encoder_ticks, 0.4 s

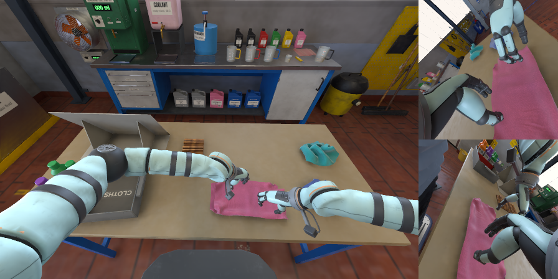R joints 28 77 -65 129 57 -36 21, 302 -214 927, 0 0 -100, 56 83 0, 41, tips 13 13 105, 18 66 105, 3 68 106. L joints 67 19 -85 90 58 -53 51, 391 -114 927, 0 1 -100, -49 87 1, 43, tips 13 -11 104, 18 -67 105, 4 -68 105. Torso joints 372. Base. Head 0 45. Camera 85 -2 1504, 69 0 -72, 0 -100 0
2368,2928,1312,3517,2701,1633,2290,41,13,13,105,18,66,105,3,68,106,2808,2260,1083,3072,2713,1447,2632,43,13,-11,104,18,-67,105,4,-68,105,372,0,0,2048,2049,2560

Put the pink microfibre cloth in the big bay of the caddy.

2484,2882,1212,3467,2868,1653,2053,42,13,11,104,18,66,105,3,66,105,2880,2201,1030,2903,2971,1608,2229,42,13,-12,104,18,-67,105,3,-67,106,373,0,0,2048,2049,2560
